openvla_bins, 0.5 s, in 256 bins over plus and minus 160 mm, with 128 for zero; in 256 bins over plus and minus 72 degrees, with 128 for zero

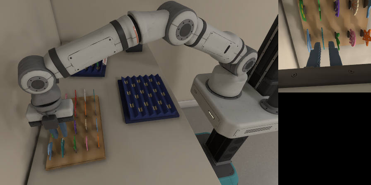R -244 126 557, -5 75 66, 97 -12 21, 16. Base. Camera 590, 6 -75 -65

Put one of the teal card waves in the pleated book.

125 134 124 128 128 128 36 128 128 128
